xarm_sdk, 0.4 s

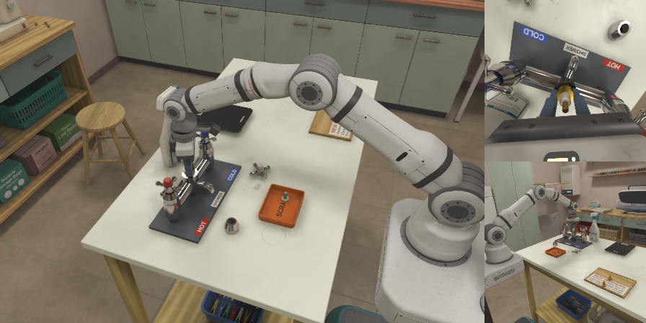R 749 -15 114, 0 0 -100, -42 91 0, 30. Base. Camera 279 728 900, 28 -70 -66, -93 -36 -1
arm.set_servo_cartesian([748.9, -15.5, 114.3, 179.8, -0.2, -155.2])
arm.set_gripper_position(229)
base.move(0.0, 0.0, 0.0)

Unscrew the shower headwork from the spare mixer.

arm.set_servo_cartesian([750.0, -14.9, 115.0, 180.5, -0.2, -101.8])
arm.set_gripper_position(160)
base.move(0.1, 0.0, 0.0)
